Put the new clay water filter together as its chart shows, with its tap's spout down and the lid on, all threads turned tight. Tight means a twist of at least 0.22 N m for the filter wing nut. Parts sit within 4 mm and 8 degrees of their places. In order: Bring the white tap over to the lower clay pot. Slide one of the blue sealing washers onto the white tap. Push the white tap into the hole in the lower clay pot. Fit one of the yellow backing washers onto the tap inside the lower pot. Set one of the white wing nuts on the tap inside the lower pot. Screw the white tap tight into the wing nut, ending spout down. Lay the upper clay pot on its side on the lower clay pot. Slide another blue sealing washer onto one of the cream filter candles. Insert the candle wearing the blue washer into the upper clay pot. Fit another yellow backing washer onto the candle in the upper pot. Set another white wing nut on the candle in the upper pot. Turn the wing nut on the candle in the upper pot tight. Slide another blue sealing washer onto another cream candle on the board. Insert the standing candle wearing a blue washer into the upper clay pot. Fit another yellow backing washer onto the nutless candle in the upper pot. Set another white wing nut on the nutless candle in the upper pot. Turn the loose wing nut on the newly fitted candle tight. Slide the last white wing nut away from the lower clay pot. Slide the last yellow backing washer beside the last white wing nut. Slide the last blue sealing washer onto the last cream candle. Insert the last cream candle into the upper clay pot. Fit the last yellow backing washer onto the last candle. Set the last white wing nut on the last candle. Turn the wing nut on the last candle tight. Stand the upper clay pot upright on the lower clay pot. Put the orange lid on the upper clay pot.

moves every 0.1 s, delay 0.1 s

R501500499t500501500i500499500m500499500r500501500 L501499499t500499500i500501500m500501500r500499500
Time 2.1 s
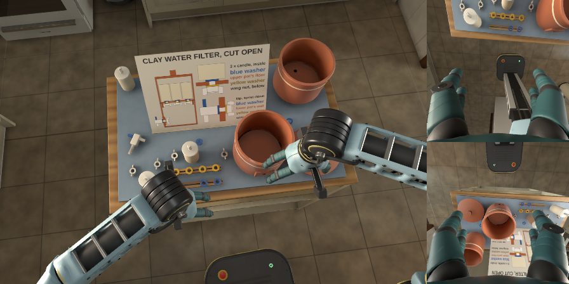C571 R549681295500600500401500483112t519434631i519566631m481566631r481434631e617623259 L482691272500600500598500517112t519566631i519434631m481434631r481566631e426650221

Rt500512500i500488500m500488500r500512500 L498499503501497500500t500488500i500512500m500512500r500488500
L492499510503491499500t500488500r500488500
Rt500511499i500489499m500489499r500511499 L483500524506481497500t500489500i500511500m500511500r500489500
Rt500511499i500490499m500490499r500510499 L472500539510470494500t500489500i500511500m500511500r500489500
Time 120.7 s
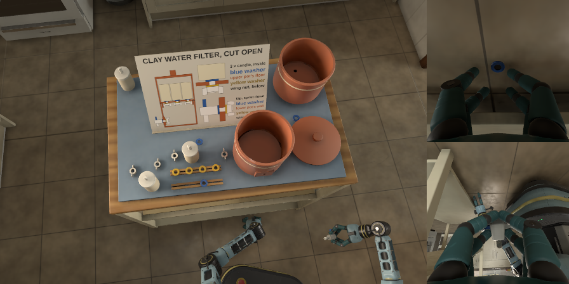C571 R646905264431572488514497401000t519495630i519508631m481518631r481482631e681863194 L555978289498595531400500492049t518522631i519457634m481477631r481522631e496903231

L500502500i500505498
L500503500i500510499
L500503500i500512500
L500503500i500512500
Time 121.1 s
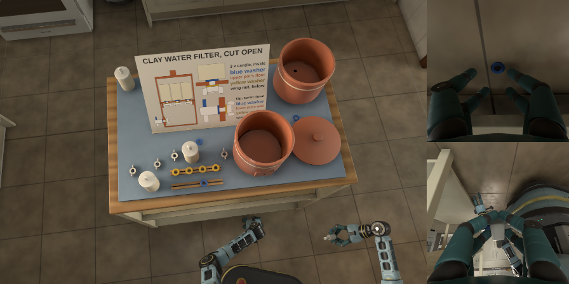C571 R646905264431572488514497401000t519495630i519508631m481518631r481482631e681863194 L555979289498595531400500492047t518522631i519459631m481478631r481522631e496903231

L500503500i500512500
L500503500i500512500
L500503500t500498500i500501500m500502500r500498500
L500503500t500494499i500505499m500508498r500492498
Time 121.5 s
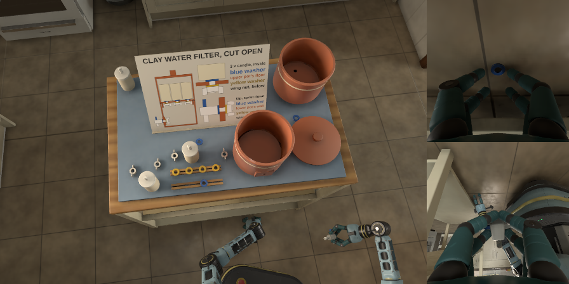C571 R646905264431572488514497401000t519495630i519508631m481518631r481482631e681863194 L555980289498595531400500492034t518522631i519473631m481478631r481522631e497903231

Lt500499500i500502500m500501500r500499500
L500502500t500502500i500505500m500498500r500503500
Li500504500m500496501
L499502500t500503500i500504500
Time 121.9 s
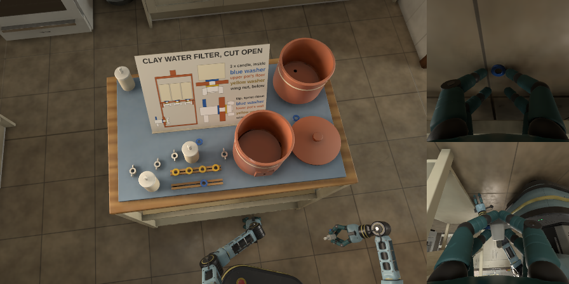C571 R646905264431572488514497401000t519495630i519508631m481518631r481482631e681863194 L555981289498595531400500492029t518520631i519475631m481480630r481520631e497903231

Li500504500
Li500504500
Lt500502501i500504500
Li500505500
hold
Lt500496500i500506499m500505500r500496500
Lt500495500
Li500506500m500505500
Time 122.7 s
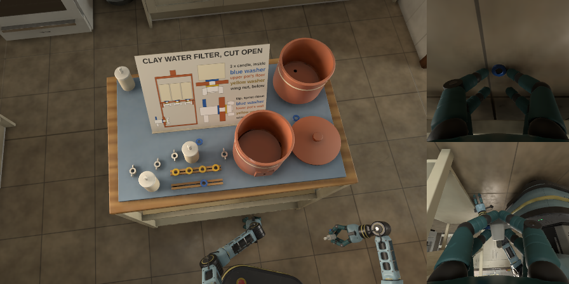C571 R646905264431572488514497401000t519495630i519508631m481518631r481482631e681863194 L555981289498595531400501491028t518522631i519478631m481479631r481522631e497903231

Lt500495500i500505500m500505500r500496500
Lt500495500i500504500m500505500r500496500
Lt500495500i500505500m500505500r500496500
Lt500495500i500505500m500505500r500496500
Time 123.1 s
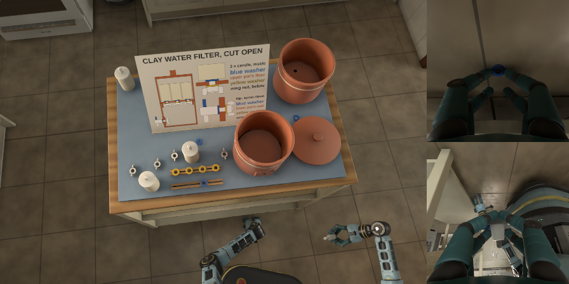C571 R646905264431572488514497401000t519495630i519508631m481518631r481482631e681863194 L555981289497595531400500492019t518518631i519483631m481486631r481517631e497903231

Lt500494500i500501500m500505500r500496501
Lt500499500m500505500r500496501
Lt500500499m500505500r500496500
Lm500505500r500494500
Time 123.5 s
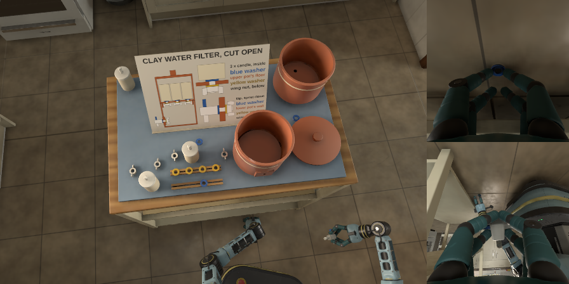C571 R646905264431572488514497401000t519495630i519508631m481518631r481482631e681863194 L555980289497595530400500492015t518516632i519484631m481491631r481512631e497903231

Lr500494500
L500502499i500499500r500495500
Lt500496499i500505499m500505498r500495498
Lt500491497i500512495m500513493r500488493
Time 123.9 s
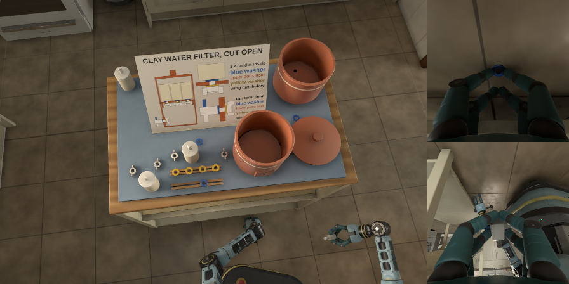C571 R646905264431572488514497401000t519495630i519508631m481518631r481482631e681863194 L555981289497595531400500492016t518517631i519485631m481494632r481508632e497903231

Lt500487495i500519492m500520489r500482489
L500501500t500488495i500518492m500520489r500481489
L499500500i500516493r500482490
L499496499
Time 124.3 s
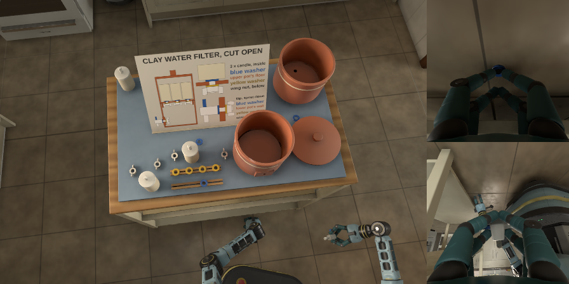C571 R646905264431572488514497401000t519495630i519508631m481518631r481482631e681863194 L555981289498595531400500492008t518513630i519489629m481496631r481506631e497903231

L499491498
L500483493t501491497i500514494m500516491r500485492
L502475487t501495499i500508497m500510495r500490496
Ri500497498 L502468479t500496499i500507497r500491496
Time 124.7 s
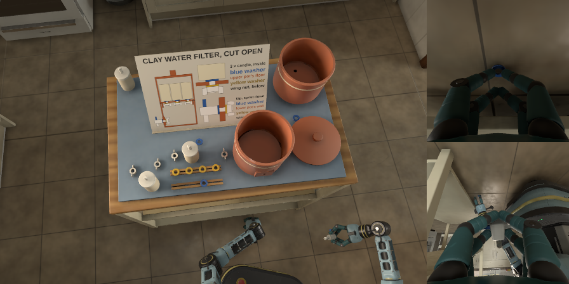C571 R646905264431572488514497401000t519495630i519508631m481518631r481482631e681863194 L555978289498595531400500492008t518513630i519489630m481496631r481507631e496903230

L502464472t500495498i500509496m500512494r500489495
L502467471t500494497i500511495m500514493r500487493
Ri500497499 L502474475t500494498i500509496m500516492r500484492
L501483484t500501503i500497504m500500501r500497500
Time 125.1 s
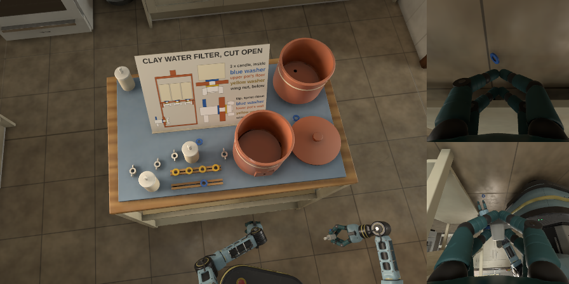C571 R646905264431572488514497401000t519495630i519508630m481518631r481482631e681863194 L556968281498595531400501492000t519509628i519495627m481496631r481507631e491904227

L501491491t500501503
Lt500499502i500498503m500501500
Lt500496500i500502501m500502499
Lt500495500
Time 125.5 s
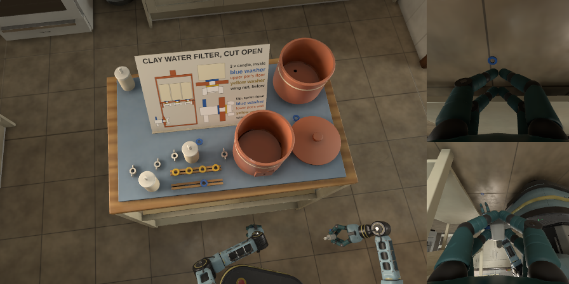C571 R646905264431572488514497401000t519495630i519508630m481518631r481482631e681863194 L556964277498595531400500492000t519509631i519493631m481494632r481507632e489904226

L500500500t500500499i500500499m500504498r500496498
L500502501t500505500i500496500m500498499r500502499
L501504503500501500500t500512500i500489500m500489499r500510499
L502507505t500513500i500486500m500485499r500514499
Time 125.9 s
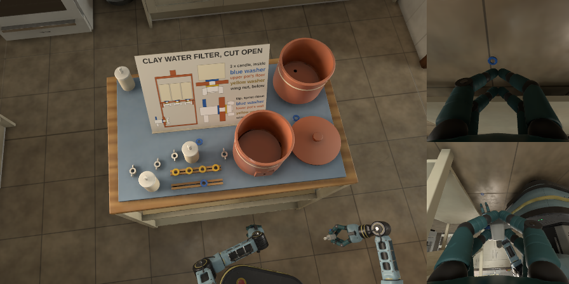C571 R646905264431572488514497401000t519495630i519508630m481518631r481482631e681863194 L556964277498595531400500492000t519509631i519492631m481493632r481508632e489904226

Ri500496499 L503510506500502500500r500512500
L503512506500502500500t500505500m500492500
L503512506500502500500i500497500
L503512507500502499500
